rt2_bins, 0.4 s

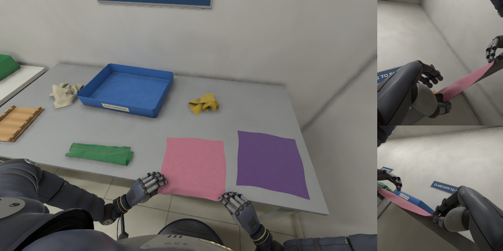R 278 -93 9, 59 71 -38, 24 30 92, 0, tips 15 40 125, 22 51 126, 4 50 127, -13 47 122, -28 48 109. L 290 151 -1, 60 -71 -38, -24 29 -93, 49, tips 16 -16 124, 21 -81 125, 4 -81 125, -12 -78 122, -28 -79 110. Base. Head 10 52. Camera 124 13 642, 60 11 -79, 17 -98 0

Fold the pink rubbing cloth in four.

0 128 128 128 128 128 128 255 128 128 128 128 128 128 128 128 128 128 128 128 128 128 128 121 129 131 128 128 128 158 128 126 128 128 133 128 128 135 129 128 132 128 128 130 128 128 128 128 128 128
